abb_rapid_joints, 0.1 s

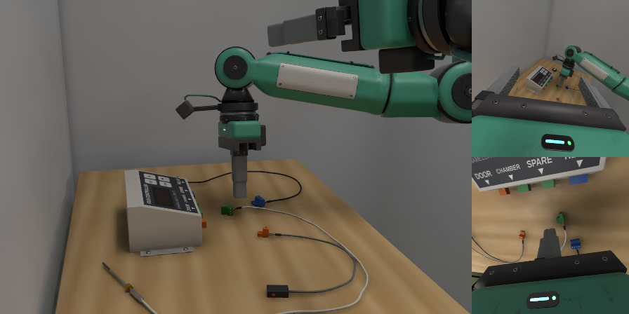R joints 14 -9 19 88 -1 -101 -19, 542 -264 899, 1 21 -98, 4 -98 -21, 0. L joints 5 2 -2 116 70 -75 126, 533 54 1189, 36 -91 -18, -93 -37 0, 110. Torso joints 892. Camera 742 556 1225, -22 -93 -30, -97 23 1
T_ROB_R: MoveAbsJ [14.1,-9.1,19.4,87.5,-1.0,-100.7,-19.0], vmax, fine, tool0;
T_ROB_R: g_MoveTo 0.0;
T_ROB_L: MoveAbsJ [5.2,1.8,-2.1,115.7,70.1,-74.8,125.9], vmax, fine, tool0;
T_ROB_L: g_MoveTo 110.0;
Set_torso [892.2];

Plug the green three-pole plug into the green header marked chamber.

T_ROB_R: MoveAbsJ [13.8,-9.1,18.7,87.9,-1.9,-100.3,-18.9], vmax, fine, tool0;
T_ROB_R: g_MoveTo 15.0;
